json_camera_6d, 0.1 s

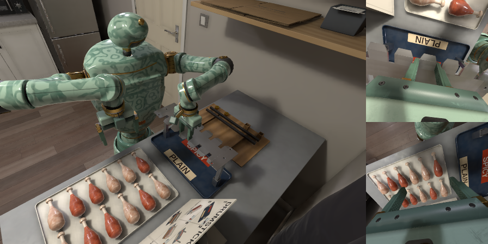R -231 50 686, -6 73 68, 82 -35 45, 110. L 12 50 764, -6 74 67, -64 -55 54, 39. Base. Camera 754, 6 -73 -68
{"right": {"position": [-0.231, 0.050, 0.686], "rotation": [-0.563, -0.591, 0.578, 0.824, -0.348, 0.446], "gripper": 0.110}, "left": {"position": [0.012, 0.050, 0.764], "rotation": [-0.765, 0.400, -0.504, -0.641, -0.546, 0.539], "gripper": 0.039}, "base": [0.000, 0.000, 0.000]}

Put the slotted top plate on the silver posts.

{"right": {"position": [-0.231, 0.050, 0.686], "rotation": [-0.563, -0.591, 0.578, 0.824, -0.348, 0.446], "gripper": 0.110}, "left": {"position": [0.012, 0.052, 0.766], "rotation": [-0.760, 0.410, -0.505, -0.648, -0.547, 0.531], "gripper": 0.000}, "base": [0.000, 0.000, 0.000]}
